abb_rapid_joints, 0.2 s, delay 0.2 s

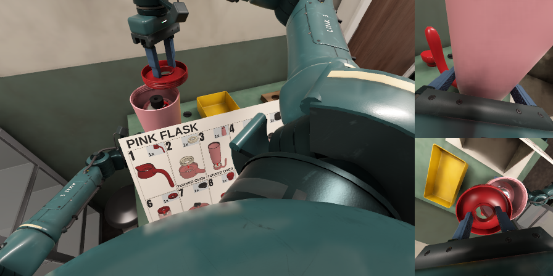R joints 121 62 -105 98 -74 101 -154, 442 -337 323, -1 -1 -100, -18 98 -1, 51. L joints 57 -14 -86 37 -29 45 -104, 437 -285 83, -18 -96 -22, -98 19 -1, 107. Torso joints 417. Base. Head -51 48. Camera 78 -61 543, 42 -52 -75, -78 -62 0
T_ROB_R: MoveAbsJ [121.2,61.6,-105.5,97.9,-74.0,100.6,-154.4], vmax, fine, tool0;
T_ROB_R: g_MoveTo 50.7;
T_ROB_L: MoveAbsJ [56.7,-14.1,-86.2,36.8,-29.0,44.7,-104.0], vmax, fine, tool0;
T_ROB_L: g_MoveTo 106.6;
Set_torso [417.4];
Set_base [0.0,0.0,0.0];
Set_head [-51.4,48.3];

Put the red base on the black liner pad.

T_ROB_R: MoveAbsJ [120.7,57.9,-106.7,103.6,-72.4,95.8,-146.5], vmax, fine, tool0;
T_ROB_R: g_MoveTo 40.9;
T_ROB_L: MoveAbsJ [56.8,-14.0,-86.3,37.1,-29.0,44.5,-103.8], vmax, fine, tool0;
T_ROB_L: g_MoveTo 96.6;
Set_torso [416.6];
Set_base [0.0,-0.1,0.0];
